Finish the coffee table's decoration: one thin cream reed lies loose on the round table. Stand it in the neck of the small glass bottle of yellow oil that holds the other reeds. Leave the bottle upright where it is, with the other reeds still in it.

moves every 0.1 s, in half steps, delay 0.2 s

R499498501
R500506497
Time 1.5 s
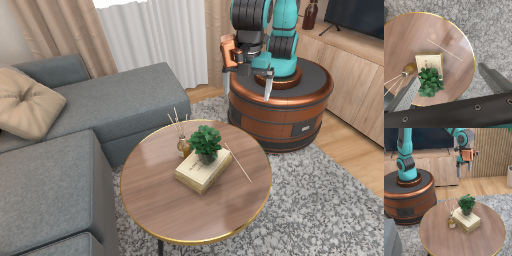C540 R532597396500600500590500456110

R501514487500498500486
R503534473500490500500
R504552457500480500485
R505568447500470500500
R507576443499462499486
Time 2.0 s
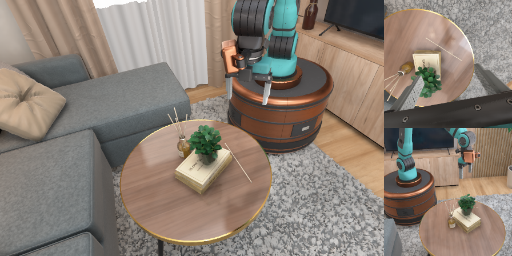C540 R533601392500600500591501460087

R507578446499458499500
R507582449499456499486
R506584453497456500500
R504586455497456500486
R504588460499456501500
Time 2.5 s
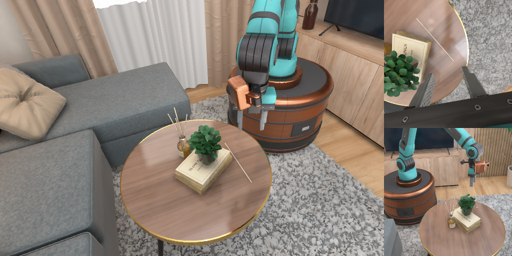C540 R535619380500600501599500489053

R504590463500456500486
R503594470500458500500
R502600474499462499500
R501598482497472500500
R502588489
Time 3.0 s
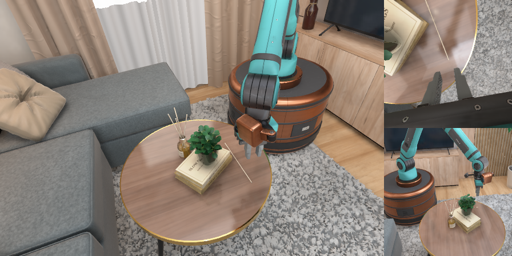C540 R536640371500600501597500524024

R501566496
R501546499
R499524499500500500500
R499510501
hold
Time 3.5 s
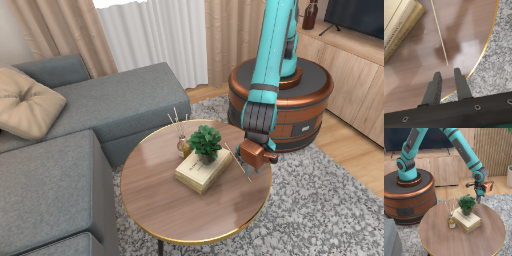C540 R536657369500600500595500533024

hold
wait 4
R499496501
hold
hold
hold
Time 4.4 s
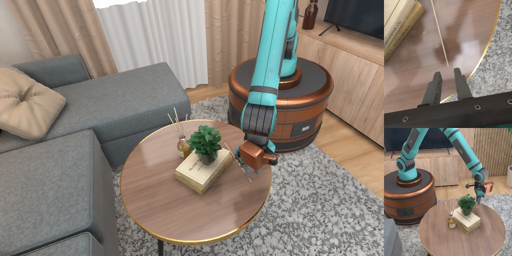C540 R536657369500600500594500533024

R500510503
R501524501
R500538500
R500544500499500499496
R499542501
R499536501500500500496
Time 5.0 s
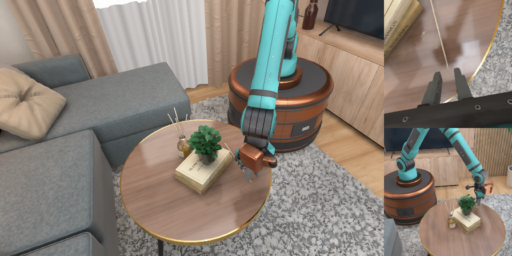C540 R536661368500600500594500533024

R499522501
R501512501
hold
hold
R499500501
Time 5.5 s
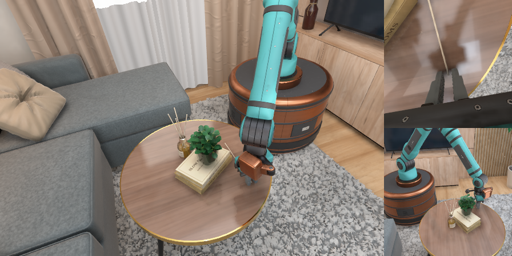C540 R536668368500600500594500533016

R499500501499500499484
hold
hold
hold
R500496500
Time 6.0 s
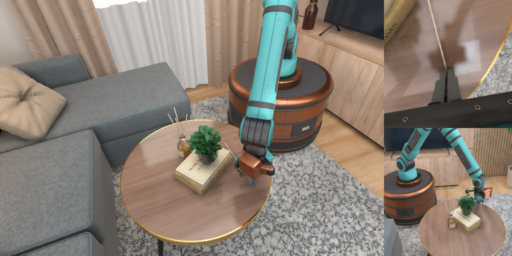C540 R536669368500600500594500533002

R500488500
R500472500
R500454503
R500446503
R499448501
R499464501
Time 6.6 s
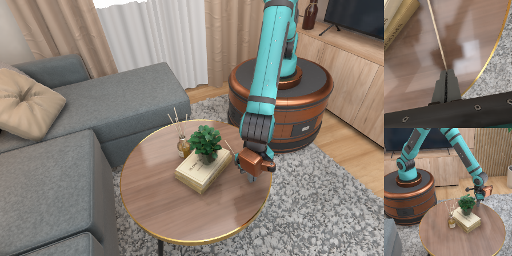C540 R536663368500600500594500533002

hold
hold
hold
R500484500
R503468497
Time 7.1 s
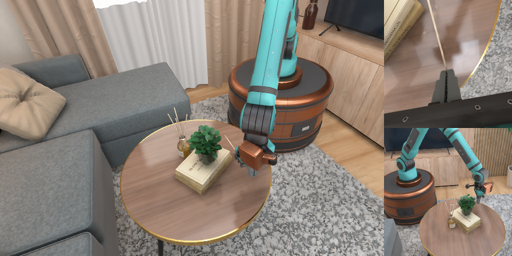C540 R536658369500600500594500533002

R505436494496500499500
R508412491491500497500
R509390487481500496500
R511378483473500494500
R511376483463500493500
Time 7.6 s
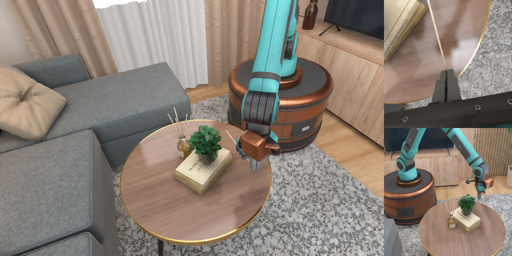C540 R537646367501600496594500533002

R509378481459500491500
R507380484456500491500
R504380487457498490500
R501378493457498490500
R497376497456500491500
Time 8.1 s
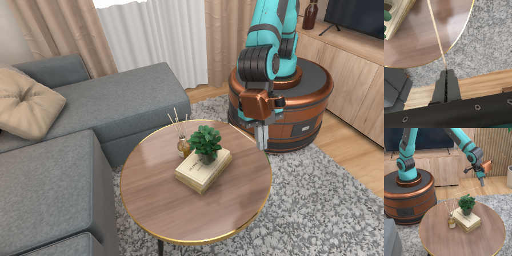C540 R539618363507594468595504532002

R493378502456500491500
R486378509456500491500
R479382516457500490500
R473386526457500490500
R464390535456500491500
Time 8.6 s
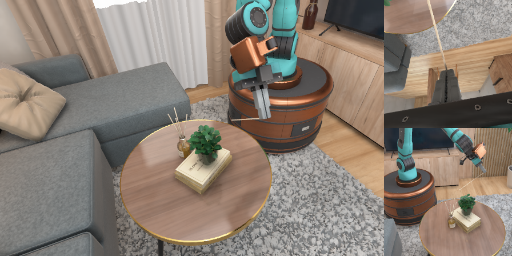C540 R538591363514578438595507531002

R455398545456500491500
R447410557456500491500
R440422564456500491500
R434438573456500491500
R427452577457500490500
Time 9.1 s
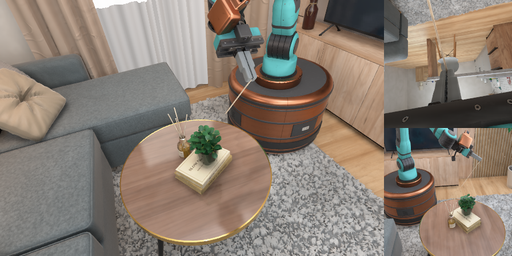C540 R529568372519551416595510528002

R426464582457500490500
R425472583456500491500
R425476586456500491500
R424478587456500491500
R421480590460498490500
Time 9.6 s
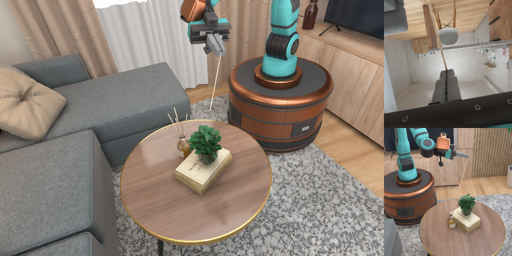C540 R512558390522519404596512524002

R418484593466498493500
R418498590476498494500
R425520580486500498500
R441552557493500499500
R458578530
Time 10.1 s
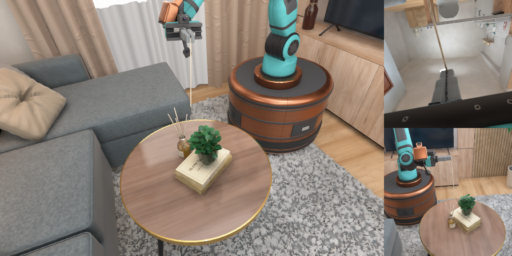C540 R493555410523492403597512522002

R475592506
R486590495
R494584492
R497574492
R496560493
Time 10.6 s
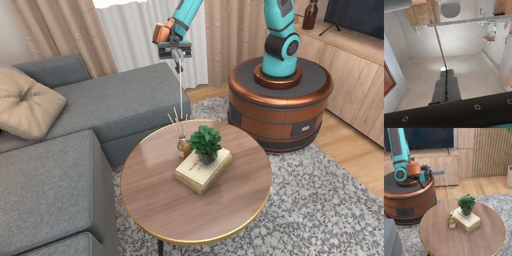C540 R485573415522490403597512521002

R497548494
R500532497
R501518499
hold
R500502500
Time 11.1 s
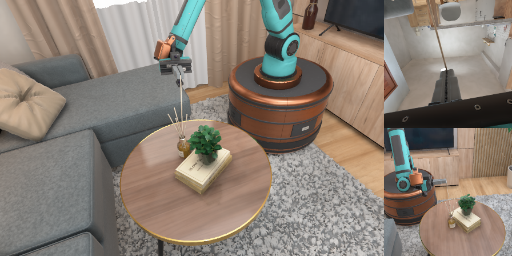C540 R484585413523490403597512521002

hold
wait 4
R504498501
hold
hold
R503498500
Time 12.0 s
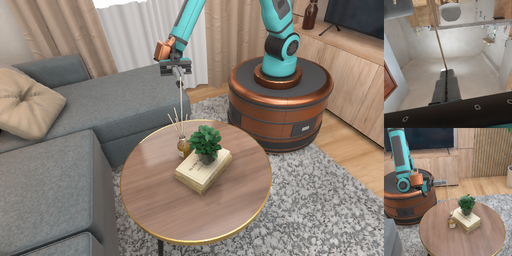C540 R484586413523490403597512521002

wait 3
R503504500
R503512500
R501522499
R501528499
R500530497
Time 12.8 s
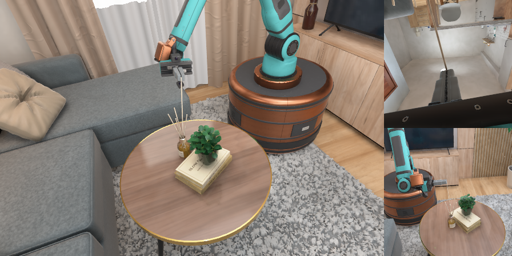C540 R484587413523490403597512521002

R500530497
R500530497
R500532497
R500532497
R498532496
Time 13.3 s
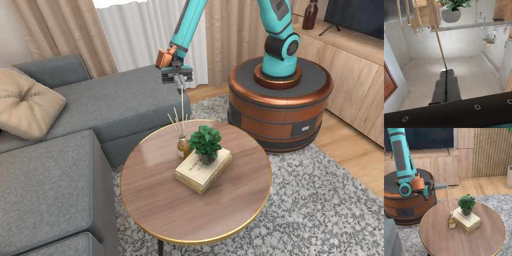C540 R484594412523490403597512521002

R498536496
R498540496
R496546496
R496552496
R496552493
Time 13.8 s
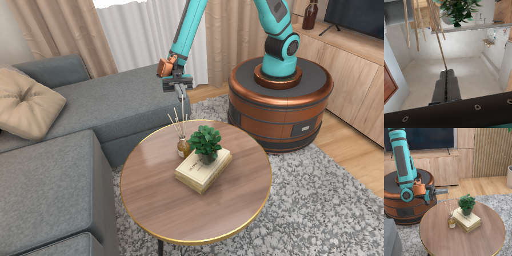C540 R483602411523490403597512521002

R497546494
R498532496
R499520499
hold
R501502501
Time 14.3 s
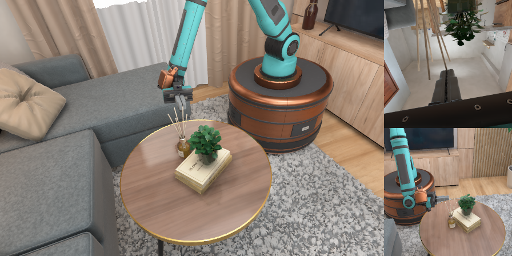C540 R482613410523490403597512521002

hold
hold
hold
R503498500500500500512
hold
hold
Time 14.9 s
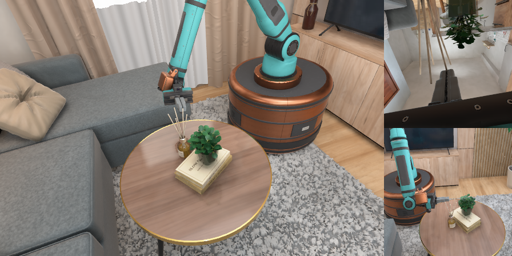C540 R482614410523490403597512521002

hold
R501494501
R502486504
R499470513500500500533
R495452526
R491442544500500500540
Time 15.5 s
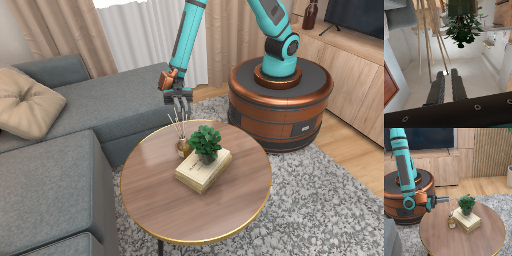C540 R482614410523490403597512521014

R488442565500500500540
R487448575500500500540
R484456575500500500523
R488468563
R491478544
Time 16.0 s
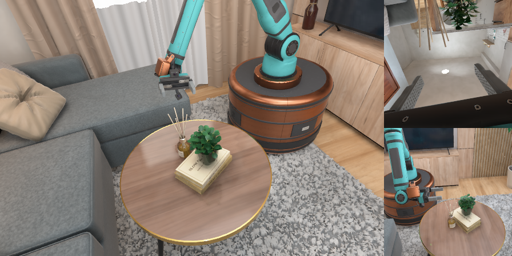C540 R479602421522490403597512521107

R495486526
hold
R502496504
hold
hold
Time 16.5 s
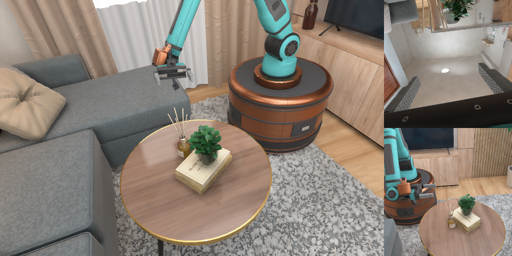C540 R477598430523490403597512521110

hold
hold
hold
hold
hold
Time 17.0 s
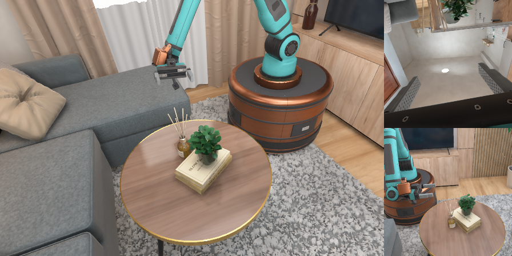C540 R477598430523490403597512521110

hold
hold
hold
hold
hold
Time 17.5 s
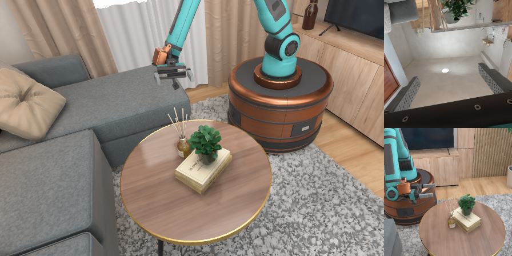C540 R477598430523490403597512521110

done
